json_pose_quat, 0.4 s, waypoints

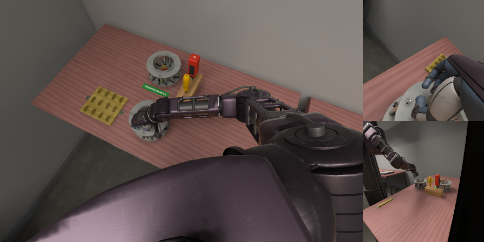R 387 52 131, -5 10 -99, 50 86 6, 6, tips 14 26 91, 15 53 92, 5 36 62, -8 34 55, -18 32 50. Base. Head -20 67. Camera 106 -22 787, 37 -13 -92, -34 -94 0
{"arm": {"position": [0.387, 0.052, 0.131], "rotation": [0.035, -0.259, -0.964, -0.041], "gripper": 0.006, "thumb": [0.014, 0.026, 0.091], "index": [0.015, 0.053, 0.092], "middle": [0.005, 0.036, 0.062], "ring": [-0.008, 0.034, 0.055], "little": [-0.018, 0.032, 0.050]}, "base": [0.000, 0.000, 0.000], "head": [-0.344, 1.169]}

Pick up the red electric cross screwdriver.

{"arm": {"position": [0.387, 0.052, 0.137], "rotation": [0.036, -0.259, -0.964, -0.041], "gripper": 0.008, "thumb": [0.015, 0.024, 0.094], "index": [0.015, 0.056, 0.096], "middle": [0.005, 0.036, 0.066], "ring": [-0.009, 0.034, 0.056]}}
